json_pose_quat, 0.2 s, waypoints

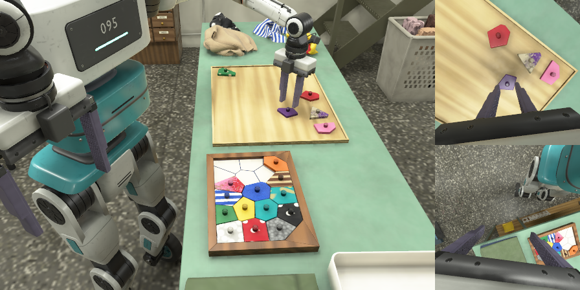R 300 -300 310, 0 0 -100, 0 100 0, 128. L 416 481 62, 0 0 -100, 95 -31 0, 42. Base. Camera 662 -503 687, -36 68 -64, 89 46 -2
{"right": {"position": [0.300, -0.300, 0.310], "rotation": [0.000, 0.000, -1.000, 0.000], "gripper": 0.128}, "left": {"position": [0.416, 0.481, 0.062], "rotation": [0.001, 0.808, 0.589, -0.002], "gripper": 0.042}, "base": [0.000, 0.000, 0.000]}

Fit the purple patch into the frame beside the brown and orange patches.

{"left": {"position": [0.416, 0.482, 0.061], "rotation": [0.000, 0.808, 0.590, 0.000]}}
